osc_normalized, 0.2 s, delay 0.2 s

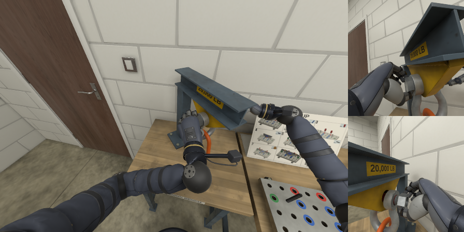R 565 -172 328, -4 82 -57, 73 41 55, 36, tips 13 21 124, 21 72 125, 4 72 125, -12 67 122, -28 69 109. L 488 -51 328, 84 -22 -50, -54 -40 -74, 34, tips 14 -22 124, 20 -71 126, 4 -70 125, -13 -65 122, -27 -67 109. Base. Camera 136 8 646, 76 7 -64, 10 -100 0

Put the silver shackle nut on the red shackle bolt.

[0.000, 0.000, 0.000, 0.000, 0.000, 0.000, 0.53, -0.021, -0.106, 0.024, 0.004, 0.052, 0.012, 0.000, 0.037, 0.012, 0.000, 0.000, 0.000, 0.000, 0.000, 0.000, 0.000, 0.000, 0.000, 0.000, 0.000, 0.000, 0.61, 0.000, 0.000, 0.000, 0.000, 0.000, 0.000, 0.000, 0.000, 0.000, 0.000, 0.000, 0.000, 0.000, 0.000, 0.000, 0.000, 0.000, 0.000]
